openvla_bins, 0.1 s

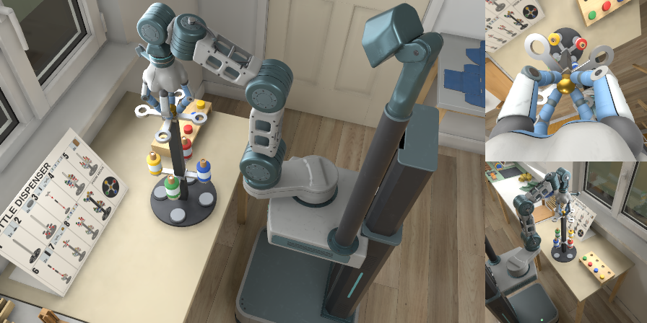R -196 -146 1174, -2 62 78, 100 2 1, 29, tips 0 -24 156, 24 0 156, 0 24 157, -24 0 157. Base. Camera 1281, 2 -62 -78

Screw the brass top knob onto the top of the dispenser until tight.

128 128 128 128 128 128 54 128 126 128 130 128 128 128 130 128 126 128 128 128 128 128
